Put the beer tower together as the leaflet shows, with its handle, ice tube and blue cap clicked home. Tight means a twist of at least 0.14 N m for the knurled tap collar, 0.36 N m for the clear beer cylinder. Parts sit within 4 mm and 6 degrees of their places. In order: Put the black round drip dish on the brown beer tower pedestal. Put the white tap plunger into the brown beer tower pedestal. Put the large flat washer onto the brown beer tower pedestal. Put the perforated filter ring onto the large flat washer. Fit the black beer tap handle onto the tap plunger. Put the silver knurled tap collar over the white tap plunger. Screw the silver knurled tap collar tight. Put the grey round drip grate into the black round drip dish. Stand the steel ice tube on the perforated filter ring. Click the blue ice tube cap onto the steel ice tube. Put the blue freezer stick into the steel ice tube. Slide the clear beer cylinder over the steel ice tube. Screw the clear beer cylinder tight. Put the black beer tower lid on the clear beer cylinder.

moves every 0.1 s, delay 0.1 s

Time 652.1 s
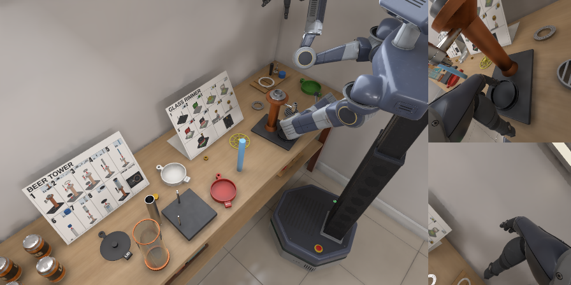C549 R569648585479594527417468545096t515488623i521606624m504606625r487607622l472604602e597674524 L609780520500600500600500500096t515513623i524395625m507394625r490459566l478461559e584717464

R501476523508510505500e515512554
R500485522507509504500e520512552
R499493520506508502500e524512549
R498502520504508500500e529511549
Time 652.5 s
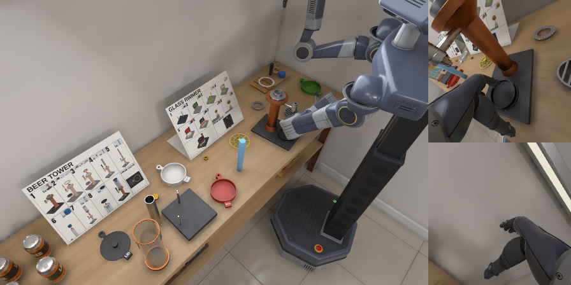C549 R569639596478588541426457552096t515488623i521606624m504606625r487607622l472604602e603678547 L609780520500600500600500500096t515513623i524395625m507394625r490459566l478461559e584717464

R499512522502508498500e534511547
R501522523500508497500e537510543
R503530524497508496500e539509538
R506536525495509495500e540508533
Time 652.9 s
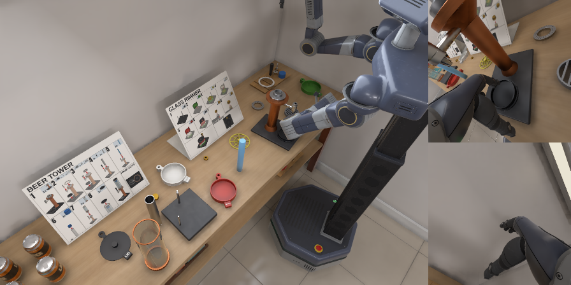C549 R569647606487588545432459561096t515488623i521606624m504606625r487607622l472604602e617683568 L609780520500600500600500500096t515513623i524395625m507394625r490459566l478461559e584717464

R510541524494509494500e540507528
R514544523493509495500e539507523
R517544522492510495500e537506519
R519543520491510495500e534504515
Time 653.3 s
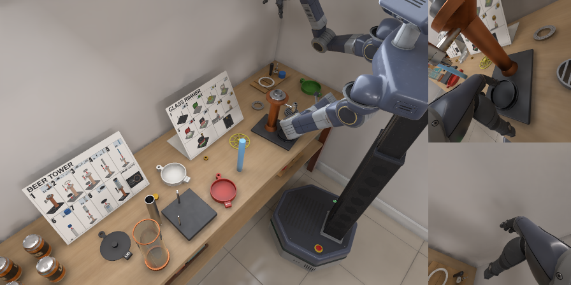C549 R574666618501593537439472574096t515488623i521606624m504606625r487607622l472604602e635686581 L609780520500600500600500500096t515513623i524395625m507394625r490459566l478461559e584717464

R520540517492509496500e531503512
R519535513493508497500e526504508
R518529510494507497500e522503506
R515523507495506498500e517501504
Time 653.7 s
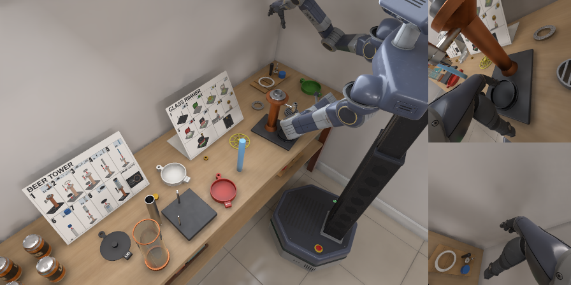C549 R583683625511596525448484584096t515488623i521606624m504606625r487607622l472604602e649688586 L609780520500600500600500500096t515513623i524395625m507394625r490459566l478461559e584717464

R511516504496504498500e512501503
R507509501498502499500e506500502
hold
R501499498500501500500
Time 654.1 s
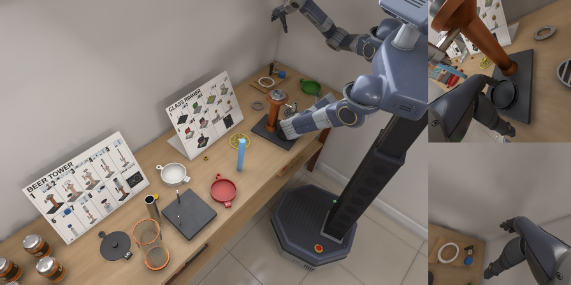C549 R587690627514597519452490587096t515488623i521606624m504606625r487607622l472604602e655689588 L609780520500600500600500500096t515513623i524395625m507394625r490459566l478461559e584717464

hold
R500499499500500500500
hold
R501499498
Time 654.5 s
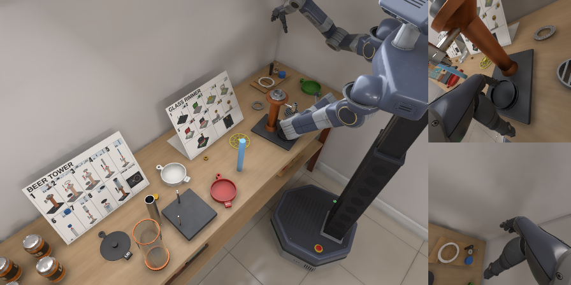C549 R587690627515597519453490588096t515488623i521606624m504606625r487607622l472604602e655689588 L609780520500600500600500500096t515513623i524395625m507394625r490459566l478461559e584717464

hold
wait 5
Rr500499500
Ri501500500m501500500r500480501l501492504
Ri502500500m502500500r501448487l503463506
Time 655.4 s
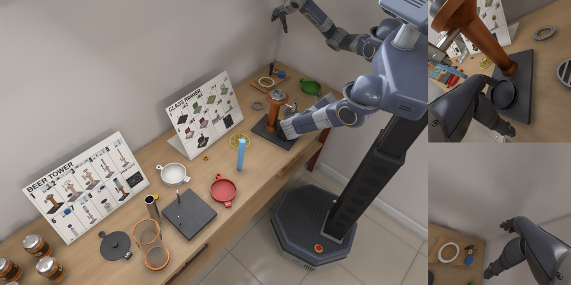C549 R587690627515597519453490588096t515488623i521606624m504606625r487606622l472604602e655689588 L609780520500600500600500500096t515513623i524395625m507394625r490459566l478461559e584717464

Rr502437457l507439486
Ri502500500r502456447l507444457
Rr502484459l505472452
Rr501498486l501496470
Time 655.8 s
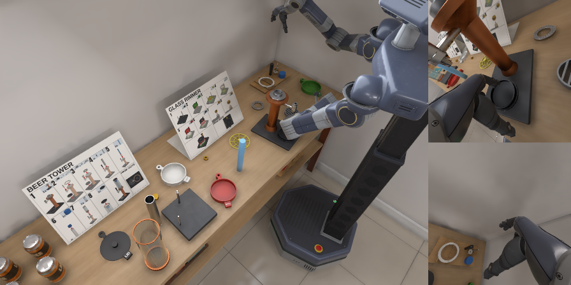C549 R587690627515597519453490588096t515488623i523605624m506606625r489540577l480539579e655689588 L609780520500600500600500500096t515513623i524395625m507394625r490459566l478461559e584717464

Rr500500498l500501493
Rr500500498l500500498
Rr500500498
Rr500500498
Rr500500498
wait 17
L502498490500502500500
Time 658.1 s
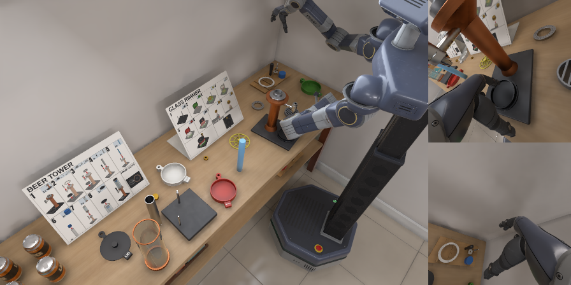C549 R587690627515597519453490588096t515488623i524605624m506606625r490540566l479539560e655689588 L609780520500600500600500500096t515513623i524395625m507394625r490459566l478461559e584717464

L502496480500505500500
L497494470500506501500
L490492463500506501500e479499470
L481489461500504500500e472493467
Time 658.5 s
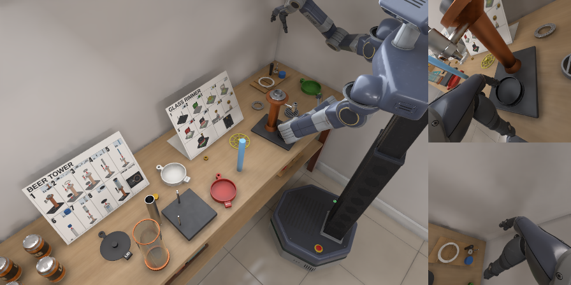C549 R587690627515597519453490588096t515488623i524605624m506606625r490540566l479539560e655689588 L608779513500600500600500494096t515513623i524395625m507394625r490459566l478461559e581719457

L472486462e469489465
L468485463499499500500e469485464
L467484464499498500500e471481464
L467484464499497500500e473477464
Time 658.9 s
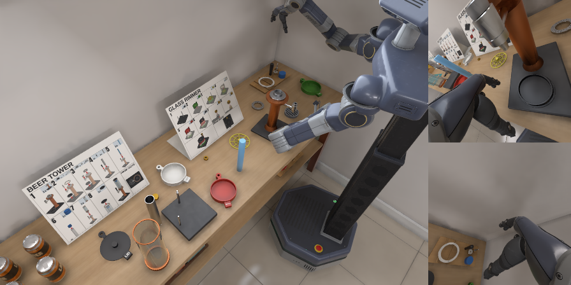C549 R587690627515597519453490588096t515488623i524605624m506606625r490540566l479539560e655689588 L598773496500600501600500491096t515513623i524395625m507394625r490459566l478461559e568714442

L467484463499496501500e475474463
L468484463500496501500e478472461
L469483463500496500500e481469459
L469483463499495500500e485466458
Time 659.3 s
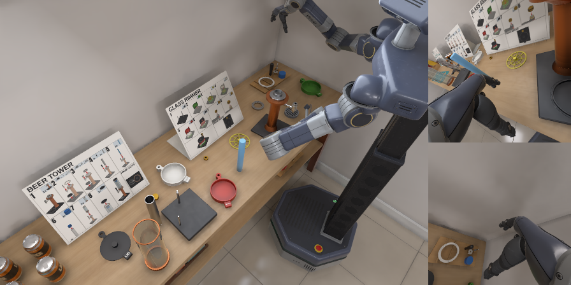C549 R587690627515597519453490588096t515488623i524605624m506606625r490540566l479539560e655689588 L583766480500600501600500496096t515513623i524395625m507394625r490459566l478461559e557703425

L469483463499495500500e490463456
L469482464500496500500e496460455
R501499499 L469481465500496500500e501457455
L467481467499495500500e504454458
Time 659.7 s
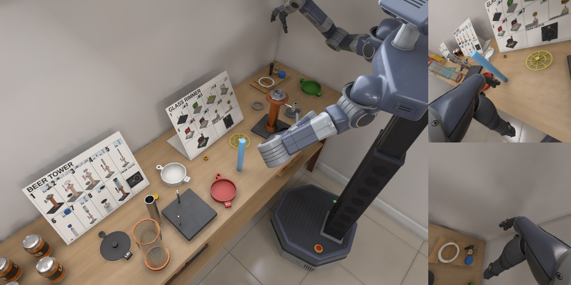C549 R587690627515597519453490588096t515488623i524605624m506606625r490540566l479539560e655689588 L569758464500600501600500503096t515513623i524395625m507394625r490459566l478461559e552687405

L465481471499495500500e509456462
L461480476500495501500e512458467
L458479481500494501500e512462474
Re498500500 L457479486500494500500e510467483
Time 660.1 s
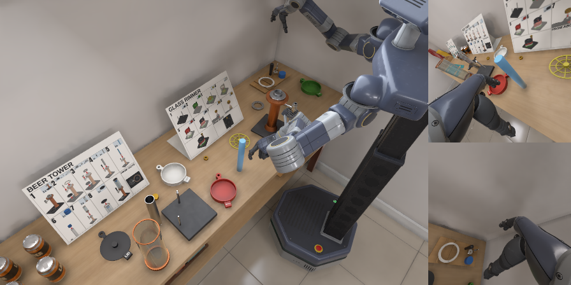C549 R587690626515597519453490587096t515488623i524605624m506606625r490540566l479539560e655689588 L553750452500600500599500510096t515513623i524395625m507394625r490459566l478461559e556667387

L456480490500494500500e507471491
L454480494500493501500
L454480496500493501500
L455480496500493500500e499485504
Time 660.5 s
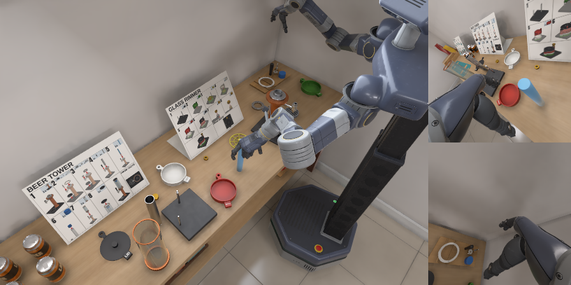C549 R587690627515597519453490587096t515488623i524605624m506606625r490540566l479539560e655689588 L533741447500600500598500520096t515513623i524395625m507394625r490459566l478461559e560654382

L456480496500493500500e497486507
L460481496500494501500e496490508
L467484495500495501500
L477488495500496501500
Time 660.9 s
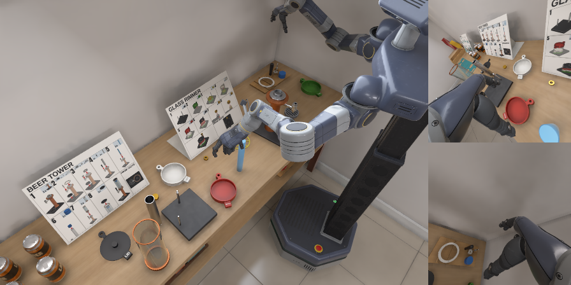C549 R587690627515597519453490587096t515488623i524605624m506606625r490540566l479539560e655689588 L514733445500600500595500530096t515513623i524395625m507394625r490459566l478461559e559648384

L485492496500497501500
L493496498
hold
L501499499500500500500
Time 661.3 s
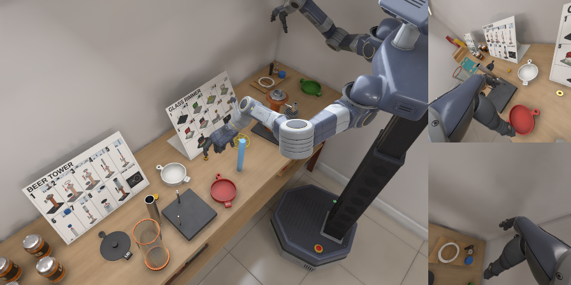C549 R587690626515597519453490587096t515488623i524605624m506606625r490540566l479539560e655689588 L506729444500600500594500534096t515513623i524395625m507394625r490459566l478461559e558648385

hold
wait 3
R501502500 L501502500
R501508500e499508500 L501508500e499508502
R501516499e499516500 L501516500e499516501
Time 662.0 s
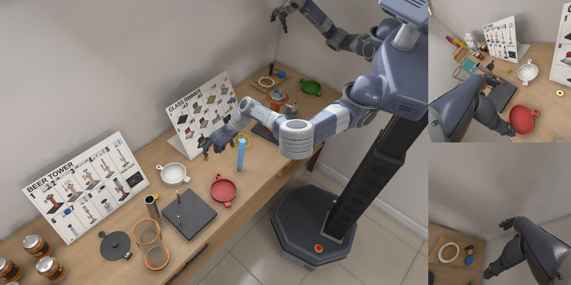C549 R587691627515597519453490587096t515488623i524605624m506606625r490540566l479539560e655689588 L506730444500600500594500534096t515513623i524395625m507394625r490459566l478461559e558648385

R501522499e500521500 L501522500e499522501
R501524500e500523499 L501525500e499524501
R501523500e500523499 L501524500e499524501
R501520499e499521499 L501521499e499522501
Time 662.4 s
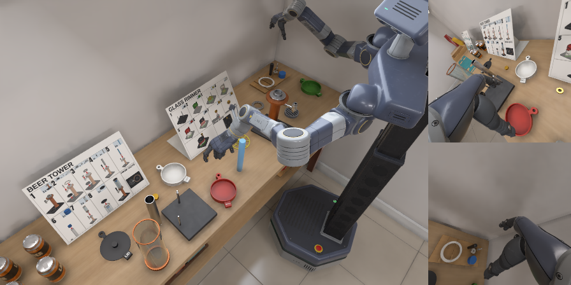C549 R587701627515597519453490588096t515488623i524605624m506606625r490540566l479539560e656698587 L506741444500600500594500534096t515513623i524395625m507394625r490459566l478461559e558656385

R502518499e499519500 L501518499e500519501
R502519499e499520500 L501519499e500520501
R501520500e499520500 L502519500e499521501
R501516500e498517501 L501515500e500519500
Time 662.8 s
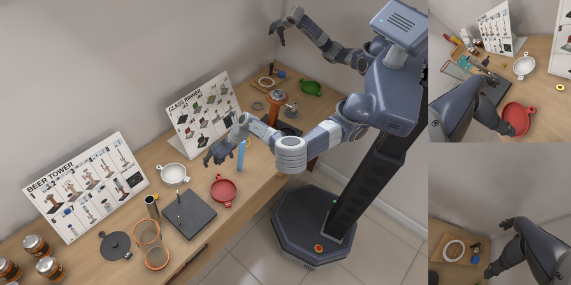C549 R587710626515597519453490588096t515488623i524605624m506606625r490540566l479539560e656707587 L506750444500600500594500534096t515513623i524395625m507394625r490459566l478461559e558666385

R501508500e497511502 L501508500e501512500
Re498503501 Le500504501
R501499499
hold
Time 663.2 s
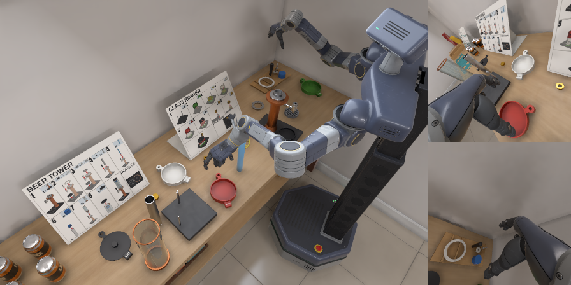C549 R587713627515597519453490587096t515488623i524605624m506606625r490540566l479539560e655712588 L506752444500600500594500534096t515513623i524395625m507394625r490459566l478461559e558671385

hold
hold
hold
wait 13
R504506505t500506501i500490501m500493500
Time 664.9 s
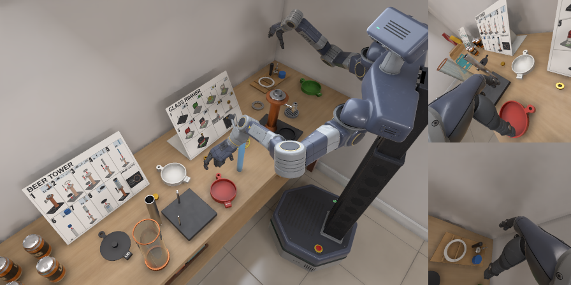C549 R587713627515597519453490587096t515488623i524605624m506606625r490540566l479539560e655712588 L506753444500600500594500534096t515513623i524395625m507394625r490459566l478461559e558671385

R506514512499500501500t500512501i500485501m500488500
R509522520498499502500i500486500m500488500
R511528526497499503500t500513500i500489500m500488500
R512533530496499503500t500513500i500488500m500488500
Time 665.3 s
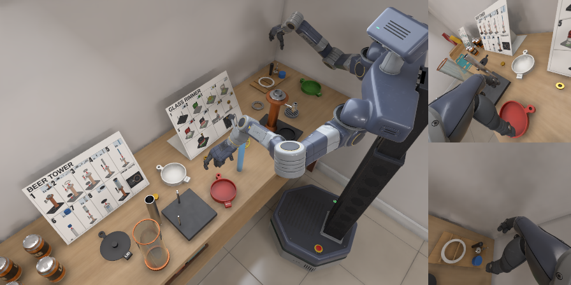C549 R590721633513598517452491587078t515499624i524590625m506595625r490540566l479539560e658716587 L506753444500600500594500534096t515513623i524395625m507394625r490459566l478461559e558671385

R513535531496499503500t500514500i500487500m500488500
R514536532496499504500t500513500i500488500m500488500
R514536532496499504500t500511500i500488500m500488500
R514537531496499504500t500510500i500495500m500488500e508505498
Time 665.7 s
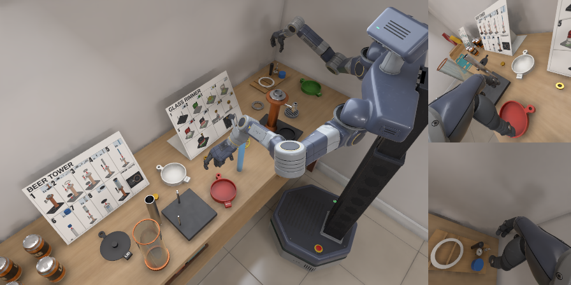C549 R595737647508599510451495587048t515515624i524575625m506580625r490540566l479539560e664722584 L506753444500600500594500534096t515513623i524395625m507394625r490459566l478461559e558671385

R514537531496499504500t500509500i500495500m500495500
R514537531496499504500t500502500m501495500
R513537529496500504500t500503500m501497500
R512533526497500503500i500498499m500497499l500500499
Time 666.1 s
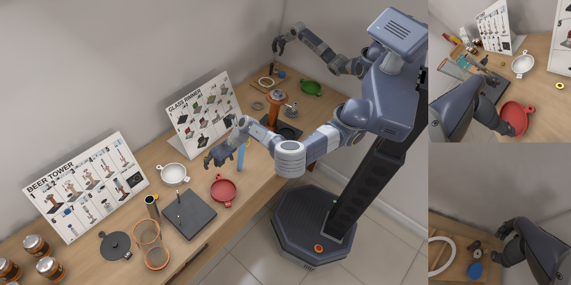C549 R600754661503600503450499587032t515523624i524569625m506571625r490540566l479539560e666723583 L506753444500600500594500534096t515513623i524395625m507394625r490459566l478461559e558671385

R510527522498499502500t501512498i499494499m500494498r500501498l500501498
R506520514t500502500i500498500m500498500r500501500l500500499
R503513507t501509498i499496499m500495499r500501498l501500499
R502506503t499495501i500503501m500502501r500500501l501500501
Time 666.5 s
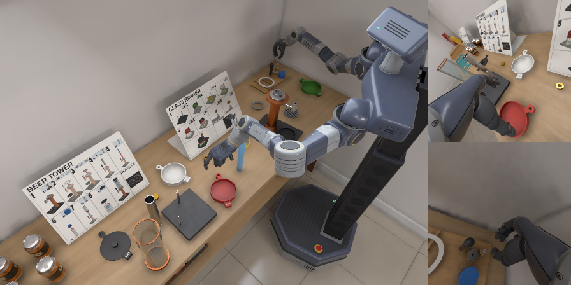C549 R604765669500600500450501586022t516529624i523565625m507566625r490541565l478539559e664722584 L506753444500600500594500534096t515513623i524395625m507394625r490459566l478461559e558671385

hold
Rl500500501
hold
Rm500501500
hold
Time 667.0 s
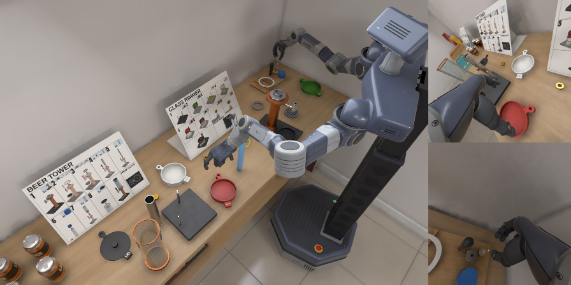C549 R604766670500600500450500586028t515525624i523568626m507568625r490540566l479539560e663722584 L506753444500600500594500534096t515513623i524395625m507394625r490459566l478461559e558671385

hold
hold
hold
R500498497
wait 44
R502509498
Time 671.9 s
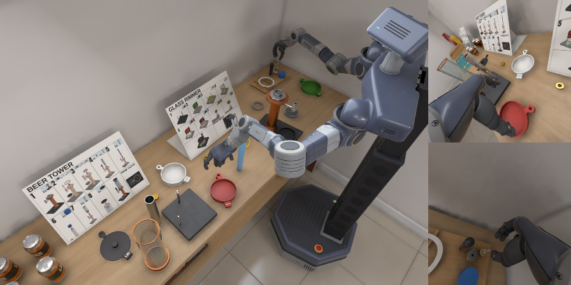C549 R604766669500600500450500586028t515525624i523568626m507568625r490540566l479539560e664722584 L506753444500600500594500534096t515513623i524395625m507394625r490459566l478461559e558671385

R504519497
R504524496
R503523497500500501500
R501523498
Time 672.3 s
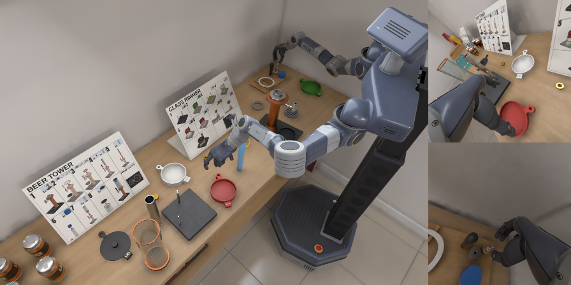C549 R605773668500600500450500586028t515525624i523568626m507568625r490540566l479539560e664725582 L506753444500600500594500534096t515513623i524395625m507394625r490459566l478461559e558671385

R501522499
R500518499
R501515499
R501508499
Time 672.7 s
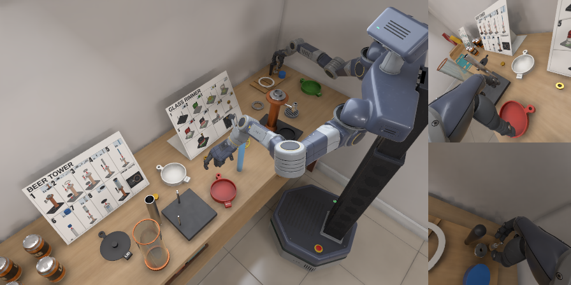C549 R605783668499600500450500586028t515525624i523568626m507568625r490540566l479539560e662726581 L506753444500600500594500534096t515513623i524395625m507394625r490459566l478461559e558671385

R501502499
hold
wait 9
Rt500505500i500495500m500496500
Ri500494500
